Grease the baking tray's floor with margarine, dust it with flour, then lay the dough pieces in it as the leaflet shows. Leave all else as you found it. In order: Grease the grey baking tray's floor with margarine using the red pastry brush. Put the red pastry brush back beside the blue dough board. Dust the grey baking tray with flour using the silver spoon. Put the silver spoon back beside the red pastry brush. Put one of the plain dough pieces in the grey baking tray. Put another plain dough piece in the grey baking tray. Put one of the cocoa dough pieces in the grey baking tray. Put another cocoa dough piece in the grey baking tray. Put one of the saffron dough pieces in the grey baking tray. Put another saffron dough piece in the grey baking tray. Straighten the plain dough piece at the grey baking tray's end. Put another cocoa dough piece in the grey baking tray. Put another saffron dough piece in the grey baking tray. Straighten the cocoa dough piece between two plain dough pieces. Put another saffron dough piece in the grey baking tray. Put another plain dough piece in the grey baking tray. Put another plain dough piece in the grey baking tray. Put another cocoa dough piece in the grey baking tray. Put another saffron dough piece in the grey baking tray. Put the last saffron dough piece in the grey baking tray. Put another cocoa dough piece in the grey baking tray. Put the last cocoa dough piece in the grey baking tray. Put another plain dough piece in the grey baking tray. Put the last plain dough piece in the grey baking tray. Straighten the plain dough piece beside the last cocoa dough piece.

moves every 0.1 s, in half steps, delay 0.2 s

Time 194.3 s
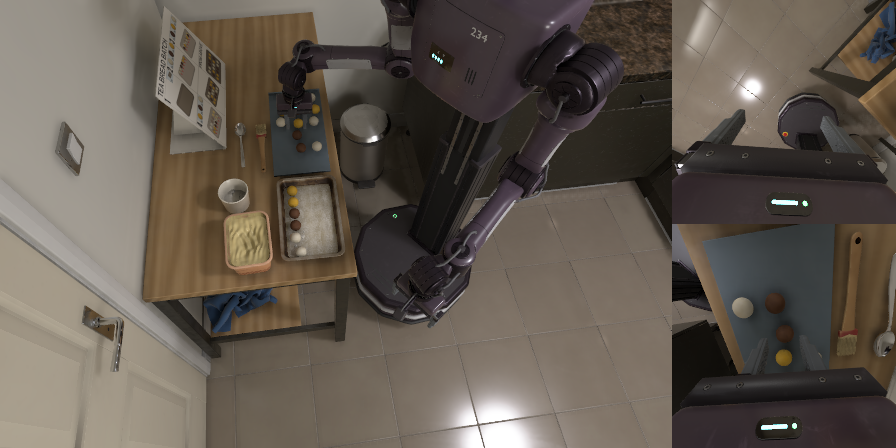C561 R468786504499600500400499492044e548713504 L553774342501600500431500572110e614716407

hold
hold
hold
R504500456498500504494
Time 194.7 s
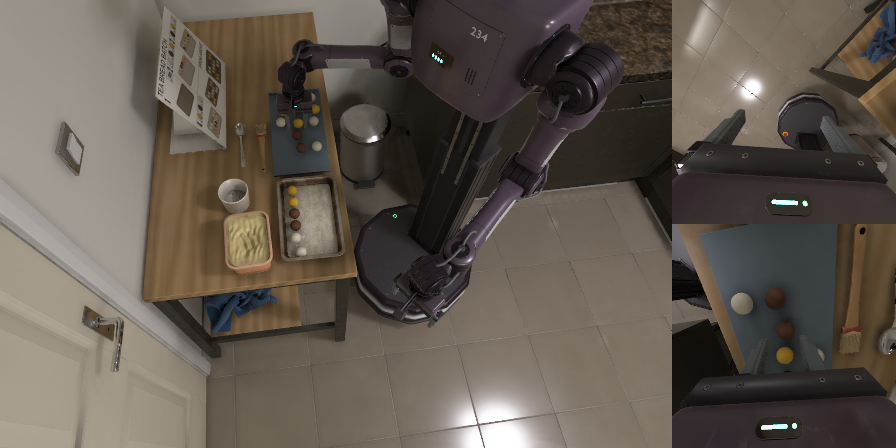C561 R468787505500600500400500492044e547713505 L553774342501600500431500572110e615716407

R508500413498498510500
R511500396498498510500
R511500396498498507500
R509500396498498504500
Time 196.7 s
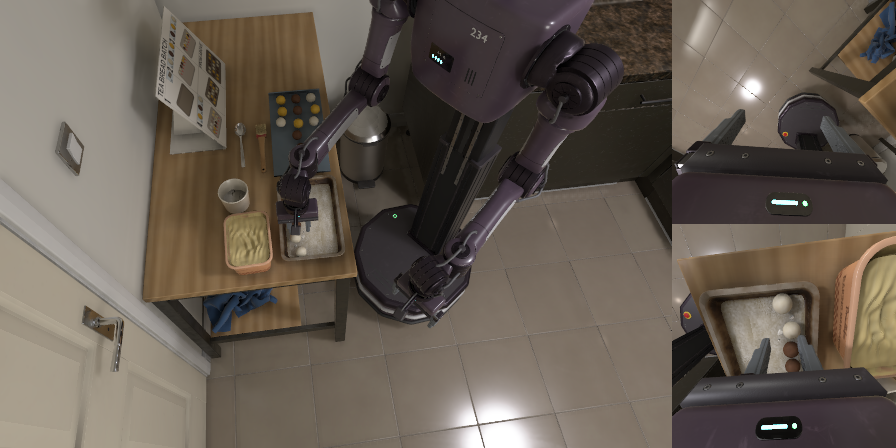C561 R476786402499600500401499487038e524715479 L553774342501600500431500572110e615716407

R502500487
R503498503
hold
hold
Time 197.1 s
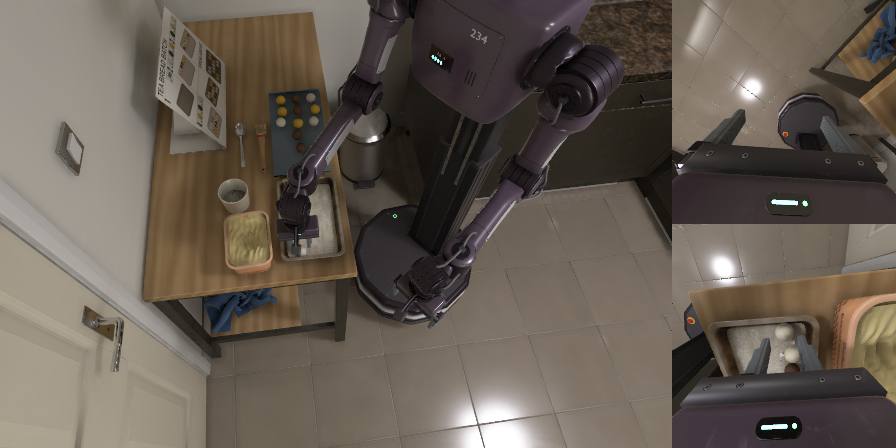C561 R477787392500600500401500486038e520712469 L553774342501600500431500572110e615716408

hold
R499500501
hold
hold
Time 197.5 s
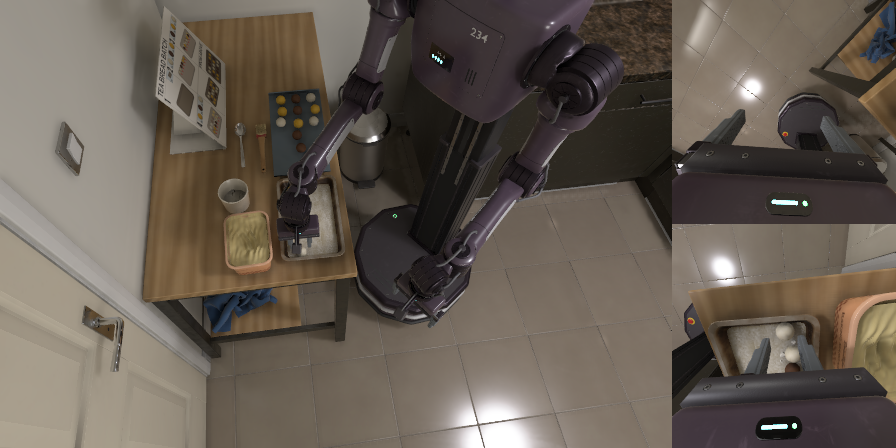C561 R477788393500600500401500486038e520712469 L553774342501600500431500572110e615716408

hold
hold
hold
hold
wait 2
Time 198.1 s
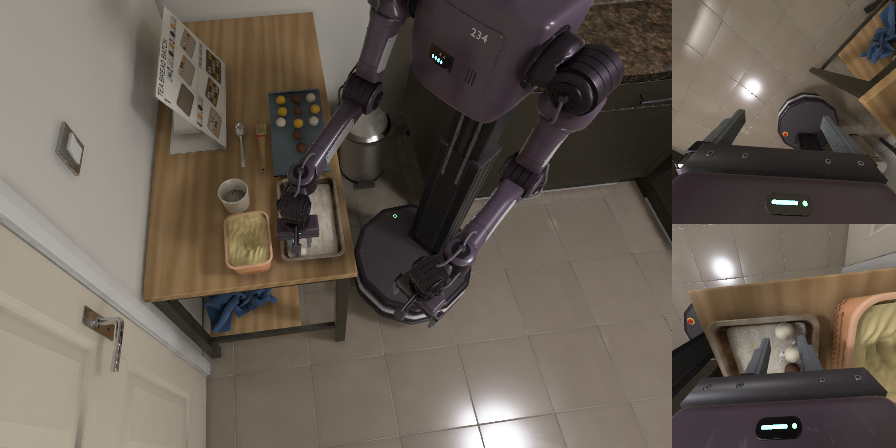C561 R477788393500600500401500486038e520712469 L553774342501600500431500572110e615716408

hold
hold
hold
R503538506500500500504
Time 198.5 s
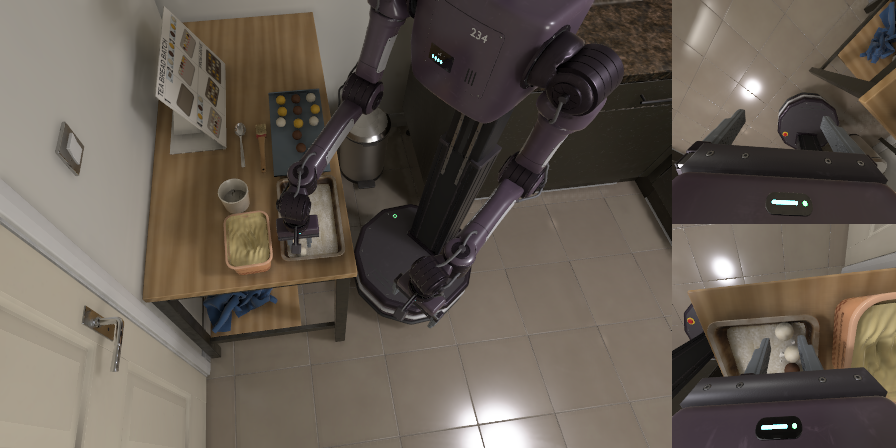C561 R477788393500600500401500486038e520712469 L553774342501600500431500572110e615716408

R502574509
R500562508
R498532504
R500512503
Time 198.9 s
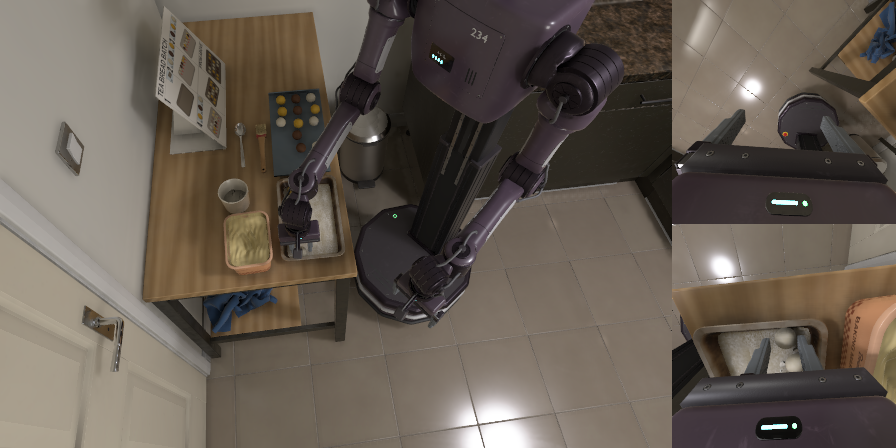C561 R477798394500600501401500486039e518711468 L553774342500600500431500572110e615716408

R503502503
hold
R503498503500500500483
hold
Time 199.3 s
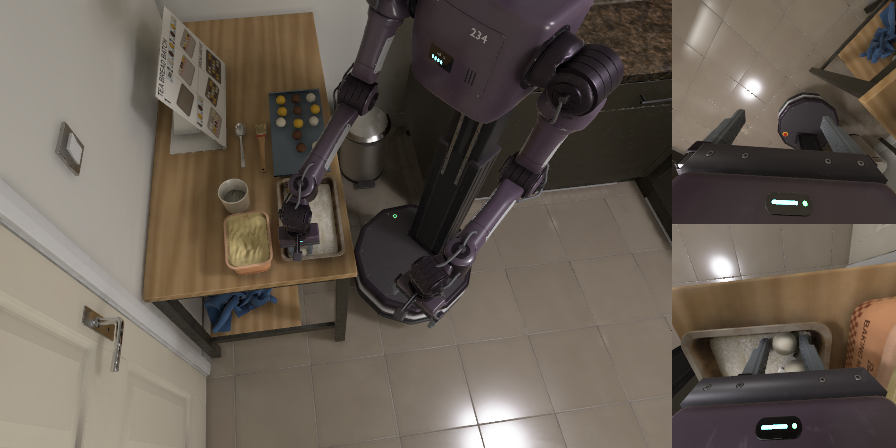C561 R477801394500600500401500487042e516711467 L553774342501600500431500572110e615716408

hold
hold
hold
hold
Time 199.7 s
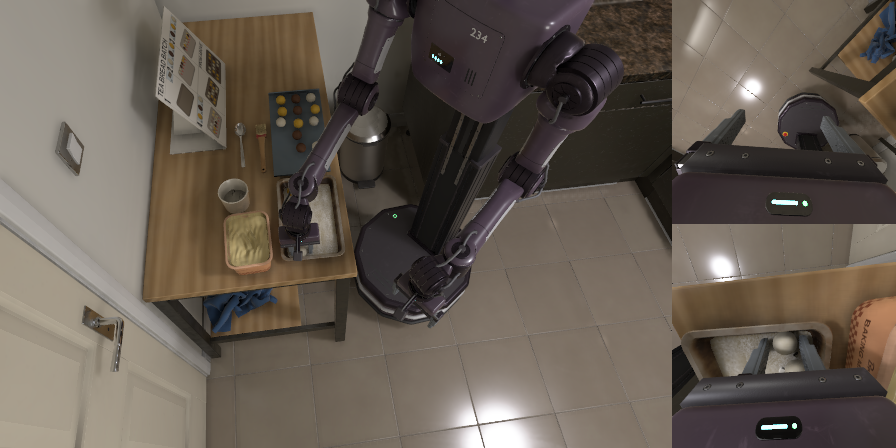C561 R477801394500600500401500487042e516711467 L553774342501600500431500572110e615716408

hold
hold
hold
hold
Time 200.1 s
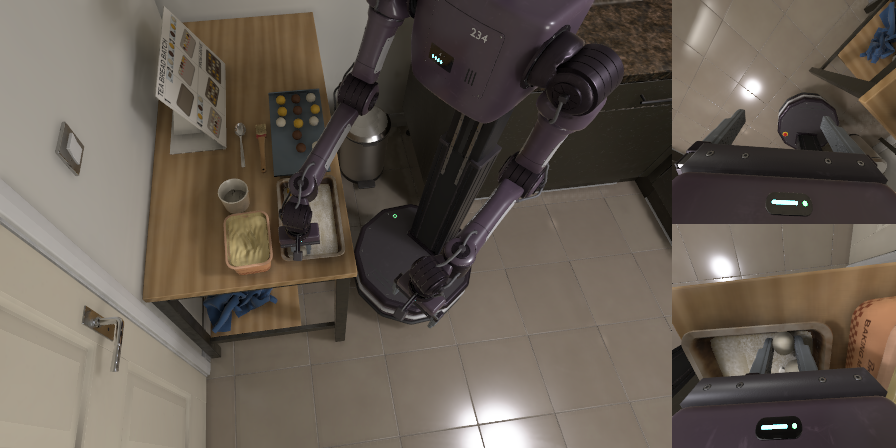C561 R477801394500600500401500487029e516711467 L553774342501600500431500572110e615716408

hold
R501498501500500500497
hold
hold
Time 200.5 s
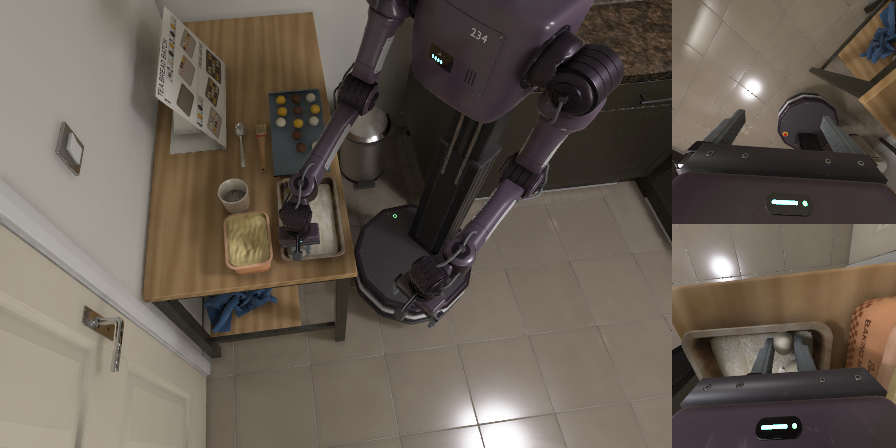C561 R477801394500600500401500487027e517711467 L553774342501600500431500572110e615716408

hold
hold
R501498501
hold
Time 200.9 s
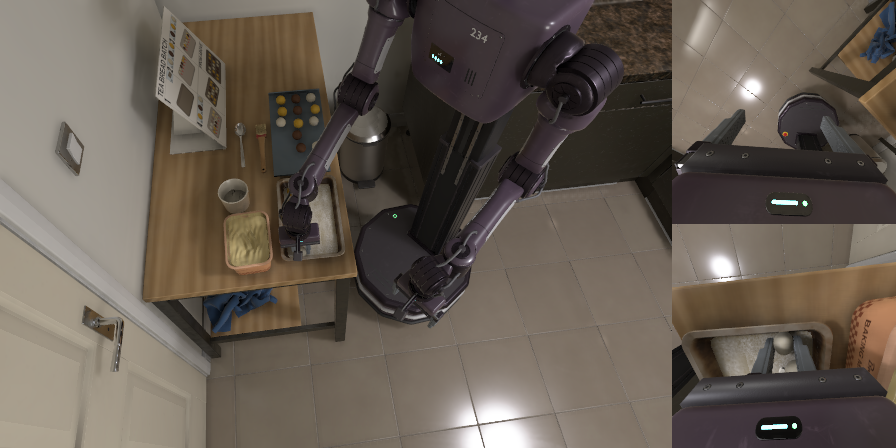C561 R477801394500600500401500487027e516711467 L553774342501600500431500572110e615716408

hold
R498494504
R497490508
R492492512
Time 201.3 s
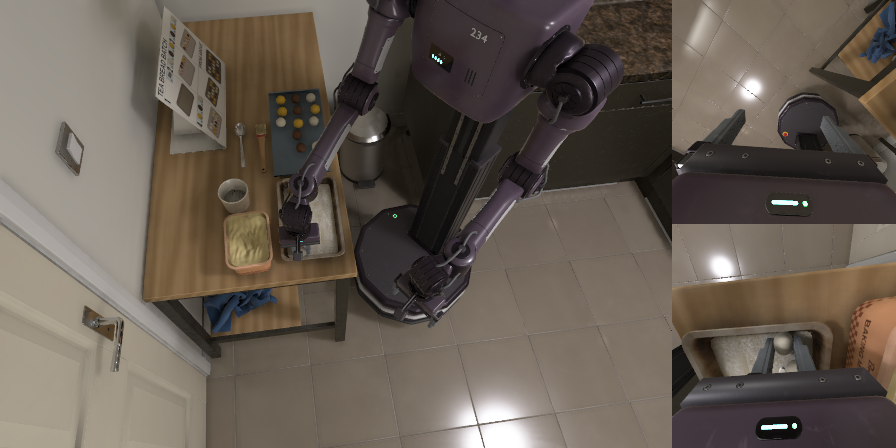C561 R477800394500600500401500486026e516711467 L553774342501600500431500572110e615716408

R491498514
R494504511
R498506504500500500512
hold
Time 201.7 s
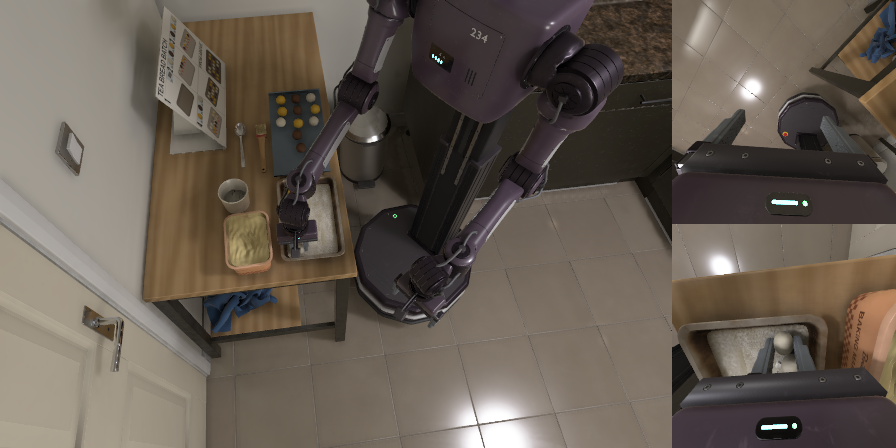C561 R475800396500600500401500487026e517711469 L553774342501600500431500572110e615716408

hold
hold
hold
hold
